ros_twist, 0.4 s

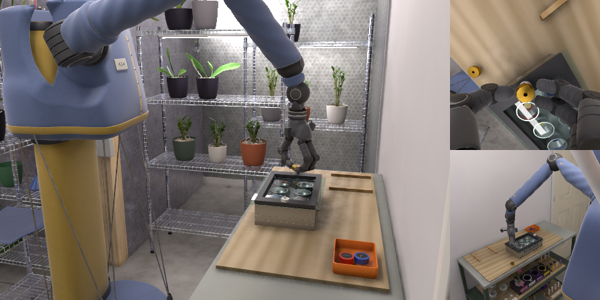R 802 -95 107, 0 0 -100, 73 -68 1, 34, tips 0 -29 158, 15 27 160, -15 27 160. Base. Camera 871 -1510 551, -21 94 -26, 98 22 -1

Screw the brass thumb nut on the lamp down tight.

twist: {linear: {x: 0.000, y: 0.001, z: 0.001}, angular: {x: 0.00, y: 0.00, z: 0.00}}
gripper: {position: 0.013}
thumb: {thumb_x: 0.000, thumb_y: 0.016, thumb_z: 0.000}
index: {index_x: 0.000, index_y: -0.033, index_z: 0.000}
middle: {middle_x: 0.000, middle_y: -0.030, middle_z: 0.000}
cmd_vel: {linear: {x: 0.000, y: 0.000}, angular: {z: 0.000}}
